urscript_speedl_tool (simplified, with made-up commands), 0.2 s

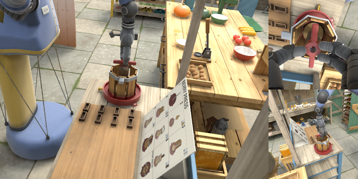R 19 623 1113, 1 100 -1, -4 1 100, 26, tips 0 -27 159, 15 22 161, -15 20 161. Base. Camera 1689, 6 58 81, 99 -10 0

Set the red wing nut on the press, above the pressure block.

speedl(in_tool([0.002, 0.000, -0.002, 0.02, 0.01, 0.65]), a=5)
rq_move(236)
set_thumb([0.000, 0.000, 0.000])
set_index([0.000, 0.000, 0.000])
set_middle([0.000, 0.000, 0.000])
set_base([0.000, 0.000, 0.00])
